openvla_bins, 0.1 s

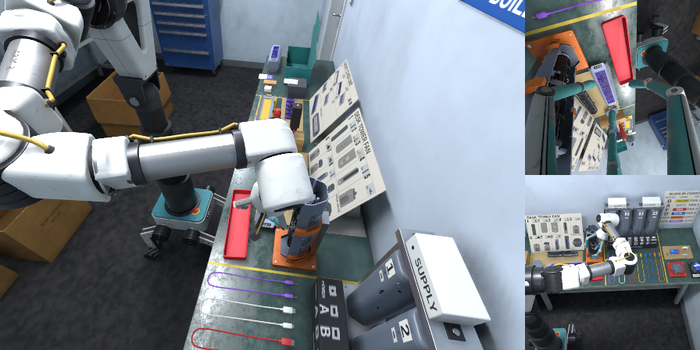R -2 80 637, -12 22 97, -59 -80 11, 71, tips 0 -42 199, 36 20 199, -36 21 200. Base. Camera 754, 4 -67 -74

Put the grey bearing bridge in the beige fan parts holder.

128 122 120 121 125 116 104 128 128 128 128 128 128 128 128 128 128 128 128
